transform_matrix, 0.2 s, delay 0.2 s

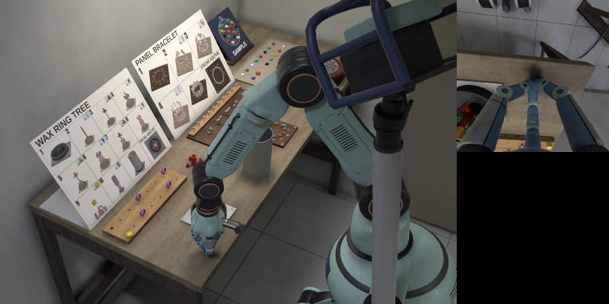R 355 155 23, 1 -1 -100, 50 86 0, 0, tips 0 -6 148, 6 4 148, -8 4 147. Base. Camera -63 1022 1186, 29 -70 -65, -92 -39 1
matrix: -0.863 0.505 0.012 0.355 0.505 0.863 -0.008 0.155 -0.014 0.000 -1.000 0.023; gripper: 0.000; thumb: 0.000 -0.006 0.148; index: 0.006 0.004 0.148; middle: -0.008 0.004 0.147
base: 0.000 0.000 0.000

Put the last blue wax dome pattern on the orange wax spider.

matrix: -0.871 0.490 0.016 0.361 0.491 0.871 0.004 0.169 -0.012 0.011 -1.000 0.033; thumb: 0.000 -0.004 0.147; index: 0.003 0.002 0.146; middle: -0.005 0.003 0.146
